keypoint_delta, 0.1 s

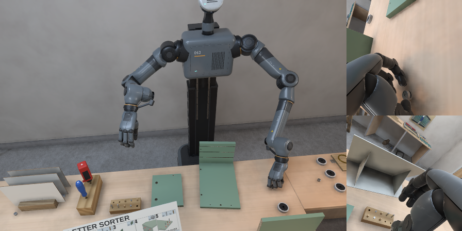R -228 748 754, -3 99 -13, -22 -13 -97, 37, tips 17 20 124, 26 73 125, 6 73 125, -15 73 121. L 482 1079 722, 31 93 -17, 69 -10 72, 13, tips 18 -26 108, 26 -66 108, 6 -44 75, -13 -40 67. Base. Camera 1084, -4 63 78, 100 6 0

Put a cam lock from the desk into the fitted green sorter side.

R500500499502501505500500496t500500500i500500500m500500500r500499500 L501499501503499503497500497t500500499i500499501m500500500r500500500 B500500500
